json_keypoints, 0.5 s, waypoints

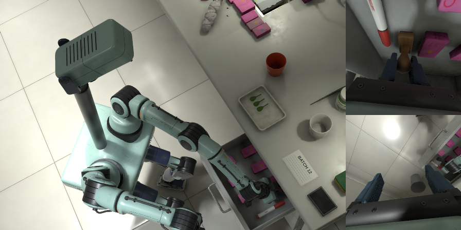R 356 -284 466, 0 0 -100, 0 100 0, 94. L 580 48 53, 46 34 -82, -60 80 0, 30. Camera 601 -485 1961, -26 36 -90, 94 30 -16
{"right": {"points": [355.7, -283.8, 585.6, 355.7, -340.8, 465.6, 355.8, -226.8, 465.6]}, "left": {"points": [525.0, 7.1, 151.5, 565.5, 68.2, 53.3, 595.2, 28.4, 53.3]}}

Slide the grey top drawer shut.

{"right": {"points": [356.3, -283.8, 585.8, 356.3, -340.8, 465.8, 356.3, -226.8, 465.8]}, "left": {"points": [523.9, 6.1, 149.3, 556.3, 77.6, 51.1, 601.5, 18.1, 51.2]}}
